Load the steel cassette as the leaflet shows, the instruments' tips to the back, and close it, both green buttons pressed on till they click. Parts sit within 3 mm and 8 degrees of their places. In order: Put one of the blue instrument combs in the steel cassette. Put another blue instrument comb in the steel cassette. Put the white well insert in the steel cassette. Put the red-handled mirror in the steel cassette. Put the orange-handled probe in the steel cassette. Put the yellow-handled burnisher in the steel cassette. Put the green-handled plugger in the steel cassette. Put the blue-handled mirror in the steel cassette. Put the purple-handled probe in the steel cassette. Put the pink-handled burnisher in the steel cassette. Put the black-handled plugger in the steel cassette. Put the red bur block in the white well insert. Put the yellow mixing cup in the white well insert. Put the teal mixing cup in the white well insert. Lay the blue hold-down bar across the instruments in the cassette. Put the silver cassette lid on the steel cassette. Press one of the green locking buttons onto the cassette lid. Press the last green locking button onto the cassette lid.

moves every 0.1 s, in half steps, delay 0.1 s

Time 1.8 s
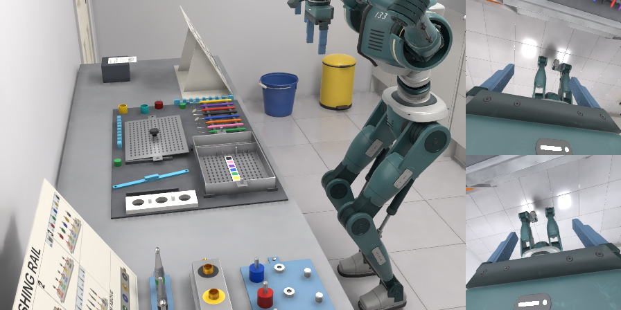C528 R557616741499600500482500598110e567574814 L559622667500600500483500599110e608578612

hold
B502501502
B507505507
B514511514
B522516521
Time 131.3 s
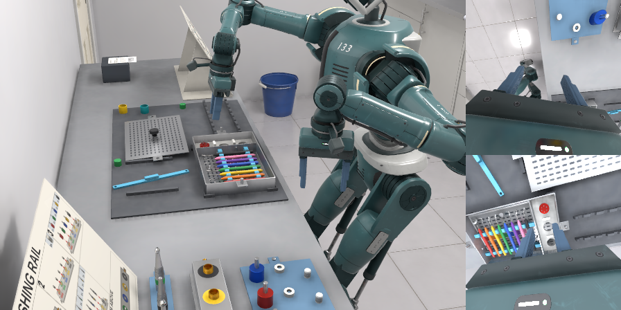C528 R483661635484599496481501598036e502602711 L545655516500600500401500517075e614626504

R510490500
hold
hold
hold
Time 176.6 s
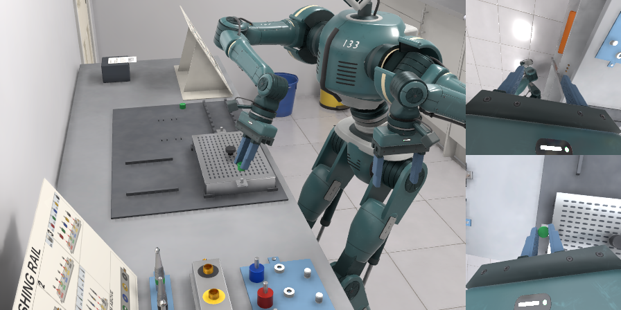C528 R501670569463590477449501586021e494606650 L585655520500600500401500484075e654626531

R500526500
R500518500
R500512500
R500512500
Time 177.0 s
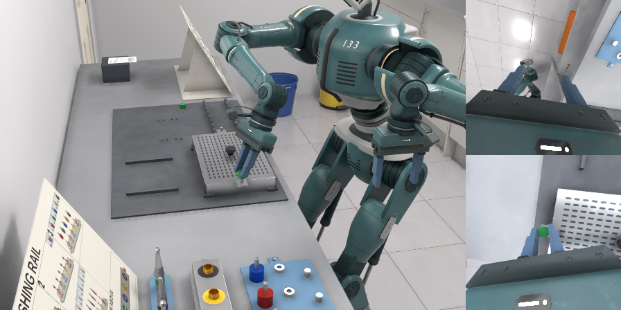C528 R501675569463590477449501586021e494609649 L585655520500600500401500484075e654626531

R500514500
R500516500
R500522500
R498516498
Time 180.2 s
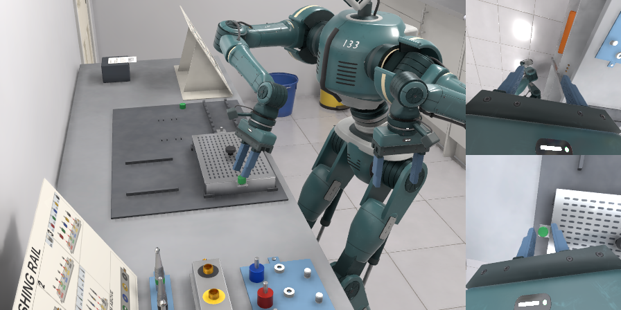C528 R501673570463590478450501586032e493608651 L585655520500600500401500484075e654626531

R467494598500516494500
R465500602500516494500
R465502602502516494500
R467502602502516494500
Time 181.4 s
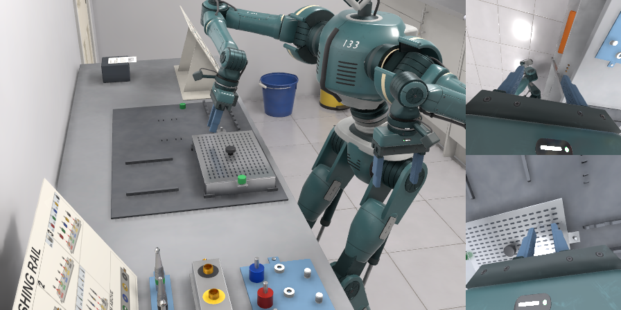C528 R479672635469595490483505598032e481606713 L585655520500600500401500484075e655626531

R467500600502516494500
R467500602502516494500
R467502600502516494500
R467502600502516494500
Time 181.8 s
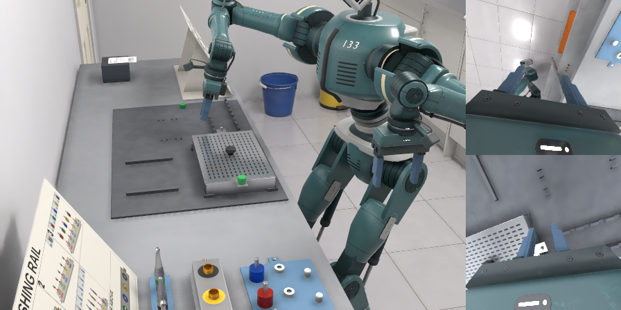C528 R471672657473596494496505600032e490608734 L585655520500600500401500484075e654626531

R465500600500518494500
R465500600500518496500
R467502600502516496500
R467502598502516494503
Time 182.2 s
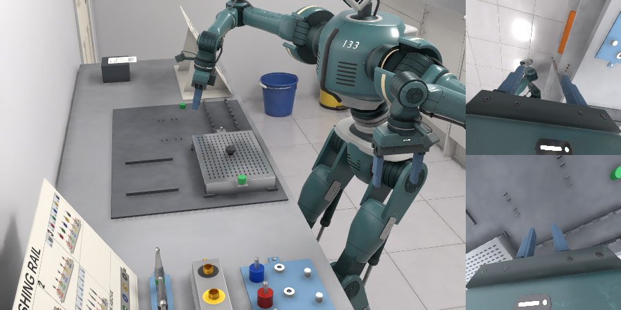C528 R463672679476597498509505599032e502614751 L585655520500600500401500484075e654626531

R467500598502516494500
R467502600502516494500
R465506600500516494500
R467514596500516496500
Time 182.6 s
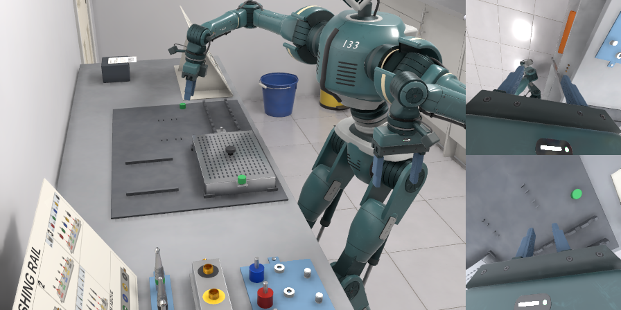C528 R456672701481598501521503598035e513618760 L585655520500600500401500484075e654626531

R470528589502516496500
R474538573502514496500
R486540541
R495534516
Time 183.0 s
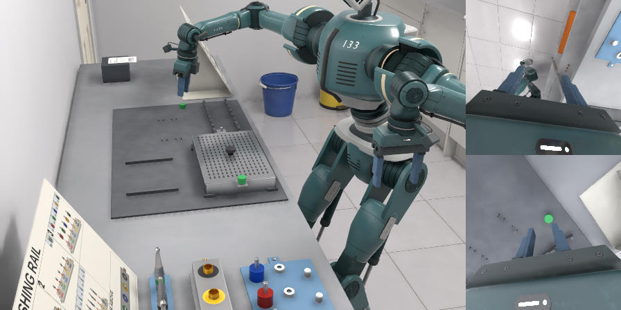C528 R449678720485599503532502595035e518620763 L585655520500600500401500484075e654626531

R500518504
hold
R500500500
hold
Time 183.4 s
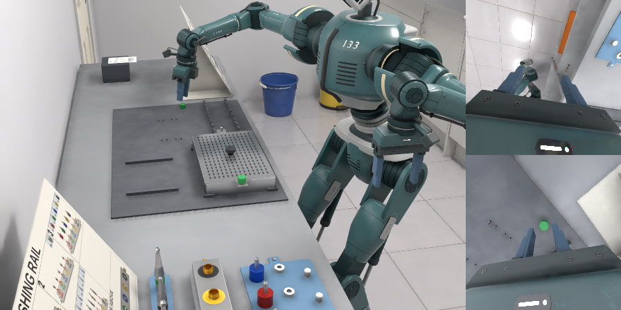C528 R449682722485599503533502594035e518620763 L585655520500600500401500484075e654626531

R498506500
R498524500
R498538500502502498500
R500538500
R500528500500500500500
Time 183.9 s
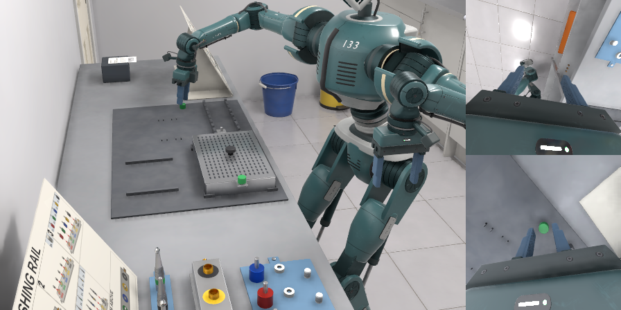C528 R448687722485599504533501594035e517620763 L585655520500600500401500484075e654626531

hold
hold
R498500500500500500478
hold
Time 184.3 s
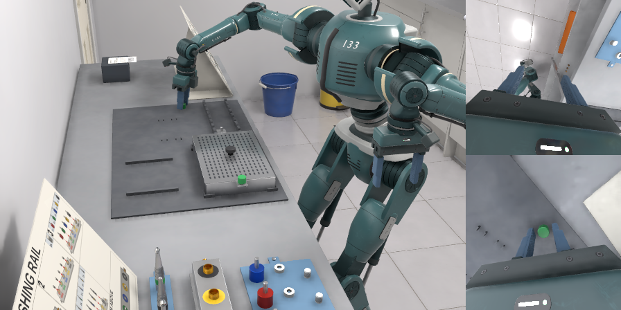C528 R448691722486599504533501594035e516620762 L585655520500600500401500484075e654626531

R500500500
hold
R500498500
R500482500
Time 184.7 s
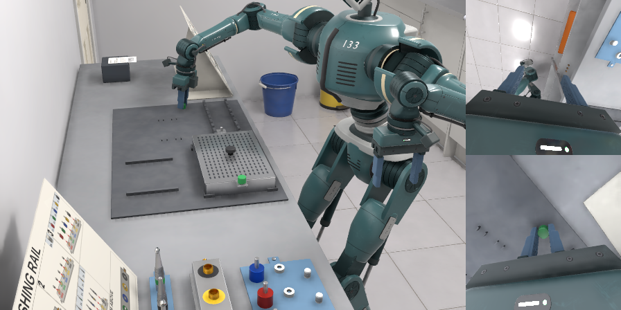C528 R448691722486599504533501594021e516620762 L585655520500600500401500484075e654626531

R502462498
R506438490
R509420478500498500500
R518418461
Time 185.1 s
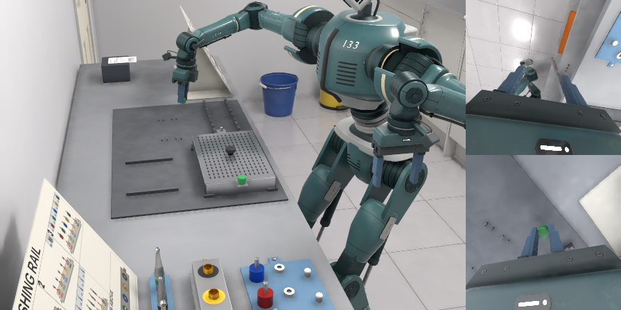C528 R449683721485599504533501594021e518620763 L585655520500600500401500484075e654626531

R529428441500496500500
R538448426500494500500
R544468414500494498500
R547486410500494498500
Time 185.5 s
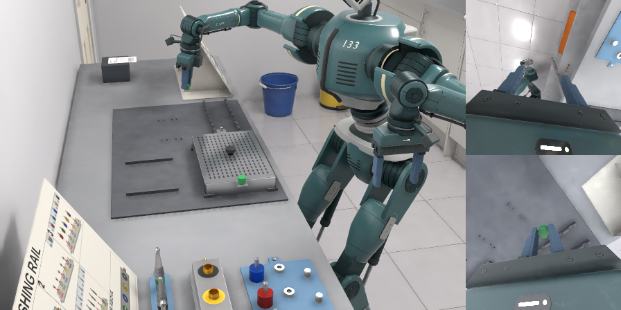C528 R455667709485599504530501595021e515618762 L585655520500600500401500484075e654626531

R545496408500494500500e459478470 Le500500498
R547500408500494500500e458470466
R547498408498494500500e452470456
R547502408498492498500
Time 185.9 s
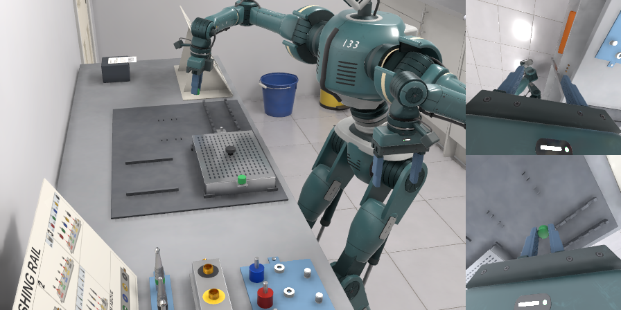C528 R465665690484599504526500597021e507614755 L585655520500600500401500484075e654626531

R547502408498492498500
R547500408500494500500
R547500408500494500500
R545502410498494500500
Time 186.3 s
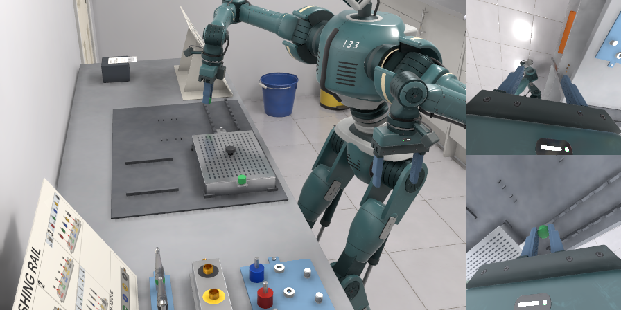C528 R475665669485599503521500598021e495608742 L585655520500600500401500484075e654627531

R542504414498494500500
R531510435e471482436
R520518461500496498500
R509514482
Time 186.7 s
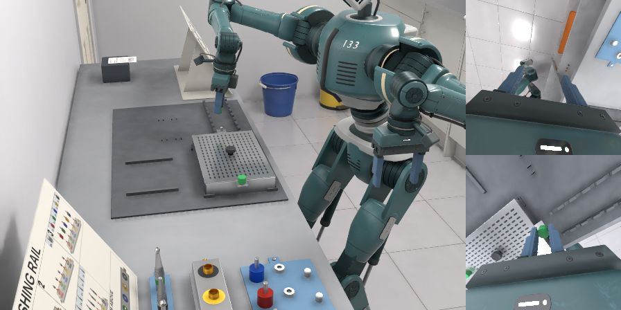C528 R484667652485599502517501598021e486604725 L585655520500600500401500484075e654627531

hold
hold
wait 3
R498500502
hold
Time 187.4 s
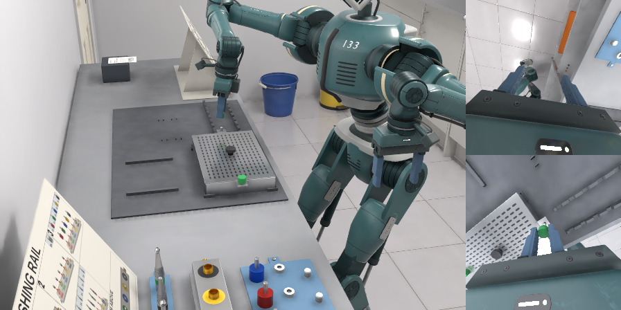C528 R486668650486599502516500599021e485604723 L585655520500600500401500484075e654627531

hold
hold
R502512500500500502500
R504522500
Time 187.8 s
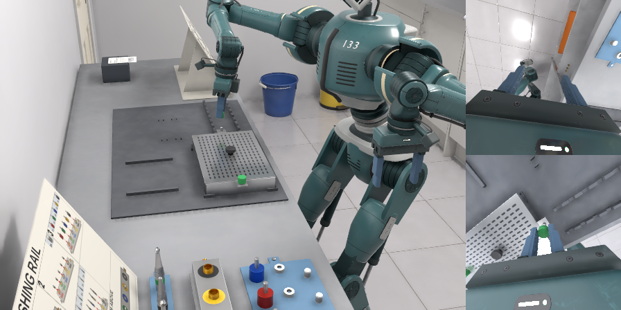C528 R485669650485599502516500599021e485604723 L585655520500600500401500484075e654627531

R504528500
R502530500498500500500
R500526500
R500516500
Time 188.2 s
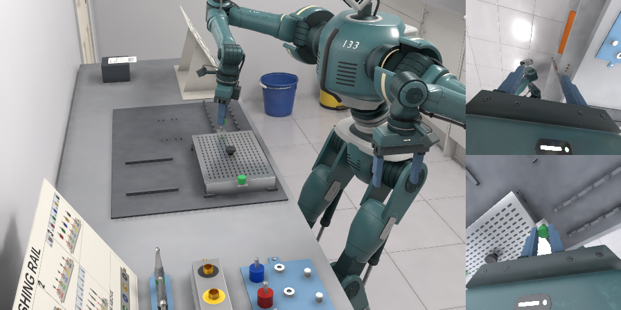C528 R486675650485599501516501599021e484606722 L585655520500600500401500484075e654627531

R500512500
R500512500
R500514500
R500516500
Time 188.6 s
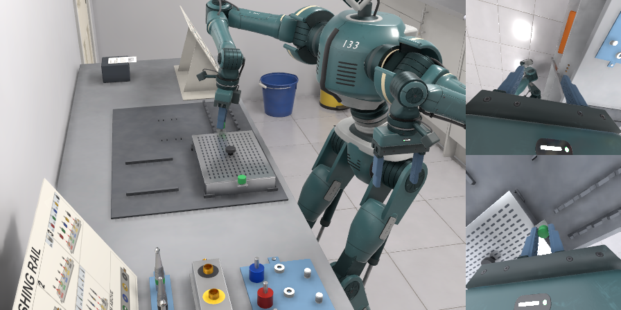C528 R486678650485599501516501599021e484608722 L585655520500600500401500484075e654627531

R500514500
R500512500
R500514500
R500518500
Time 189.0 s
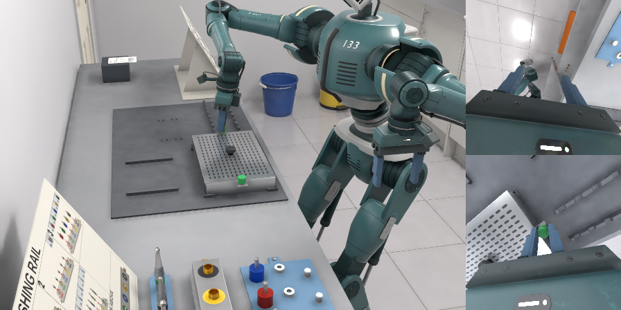C528 R486680650484599501516501599021e484609722 L586655520500600500401500484075e654627531

R500522500
R500524500
hold
hold
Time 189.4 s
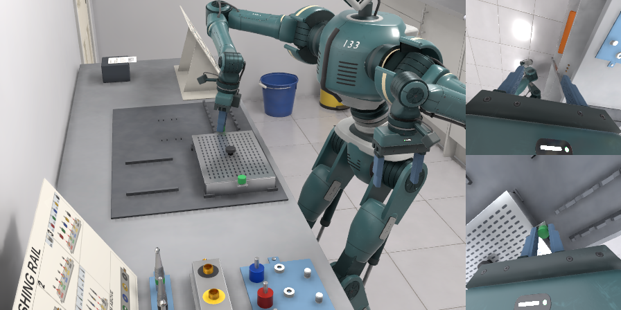C528 R486680650484599501517502599021e483609722 L586655520500600500401500484075e654627531

hold
R500516500
R500510500
R500506500
R500502500
R500498500
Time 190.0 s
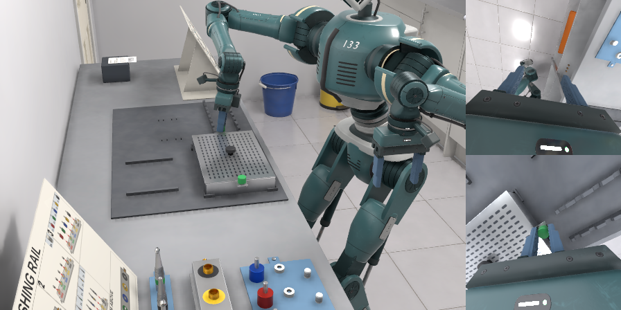C528 R486680650484599501516501599021e483610722 L586655520500600500401500484075e654627531

R500496500
hold
hold
R500500500
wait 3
R500500500500500500511
hold
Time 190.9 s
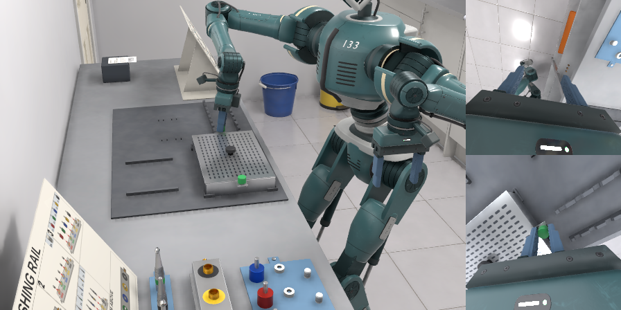C528 R486680650485599501516501599021e483610722 L585655520500600500401500484075e654627531

hold
hold
R500492500
R502470500
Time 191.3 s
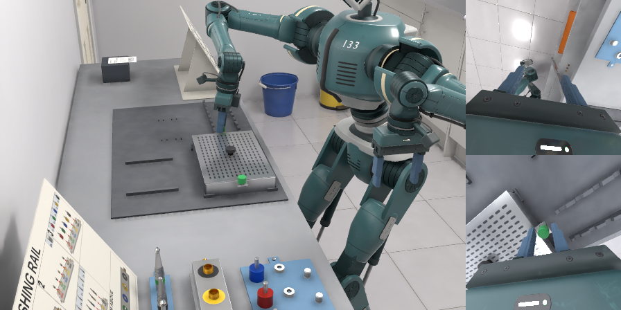C528 R486680650485599501516502599032e483610722 L585655520500600500401500484075e654627531

R504446500
R512422501
R524410501
R544416502
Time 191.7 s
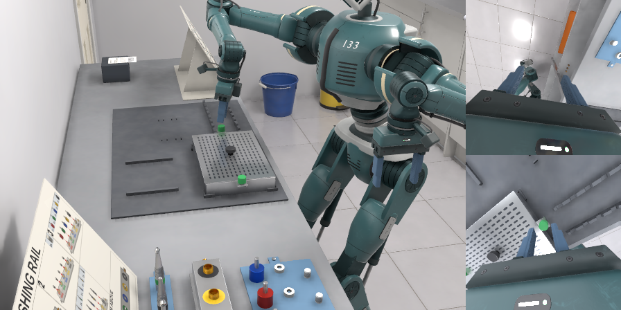C528 R487669650485599501516502599032e485605723 L585655520500600500401500484075e654627531

R554432501e506462490
R544452500e507466488
R530470502
hold
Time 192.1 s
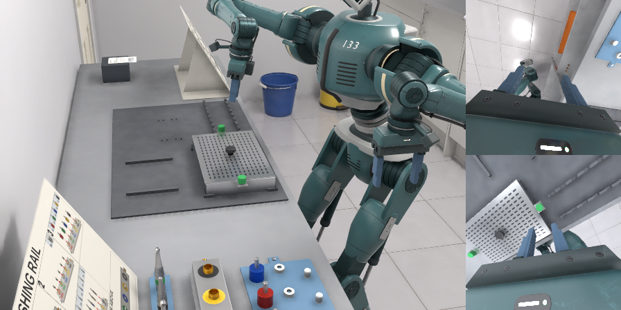C528 R497654650484599501516502599032e486597722 L585655520500600500401500484075e654627531

hold
hold
hold
hold
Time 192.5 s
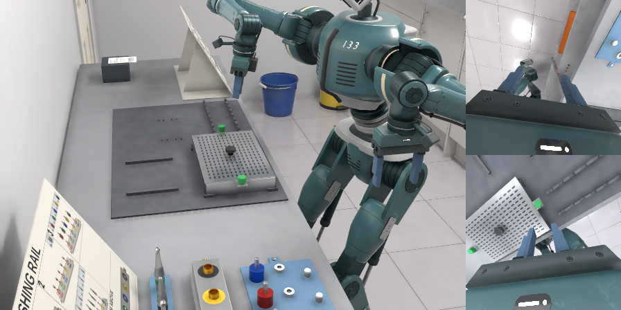C528 R498652650484599501516501599032e486596722 L585655520500600500401500484075e654627531

R500500498
hold
hold
hold
hold
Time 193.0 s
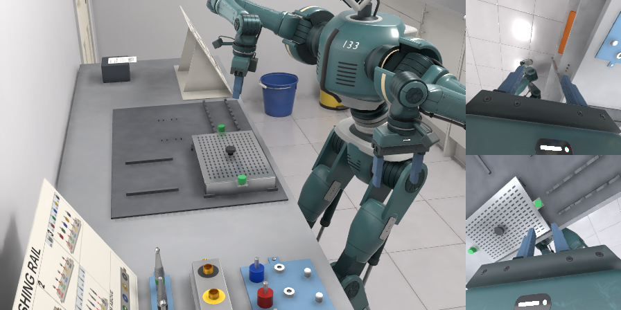C528 R499652650485599501516501599032e486596722 L585655520500600500401500484075e654627531

hold
hold
hold
hold
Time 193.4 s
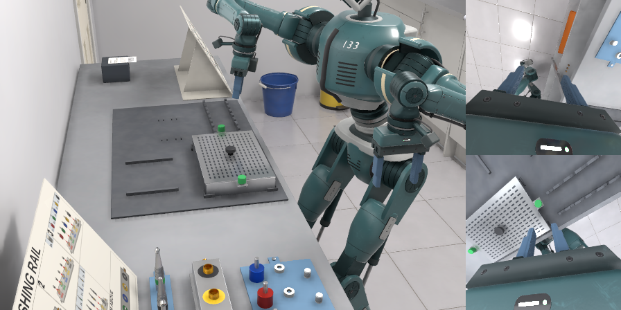C528 R499652650485599501516501599032e486596722 L585655520500600500401500484075e654627531

hold
hold
hold
hold
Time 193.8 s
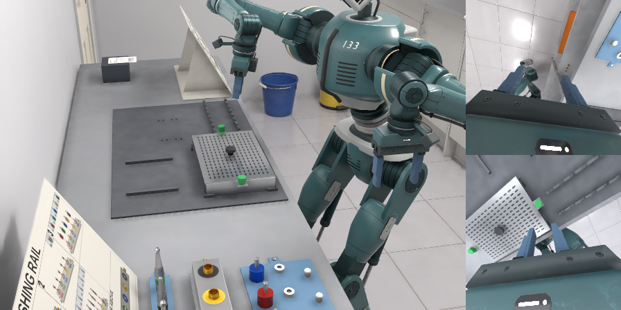C528 R499652650485599501516501599032e486596722 L585655520500600500401500484075e654627531

done
